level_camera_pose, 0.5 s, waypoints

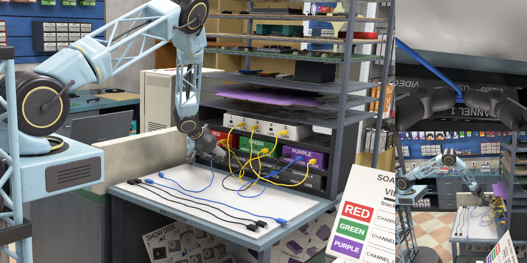R 80 527 1801, 40 70 59, -83 1 56, 8, tips 0 -18 158, 30 99 175, 0 13 160, -30 98 175. Base. Camera 579, 1 23 97, 100 -3 0
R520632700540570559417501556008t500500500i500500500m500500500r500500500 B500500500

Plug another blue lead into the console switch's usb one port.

R521632703546565561420500559000t500517489i500496501m500474482r500498501
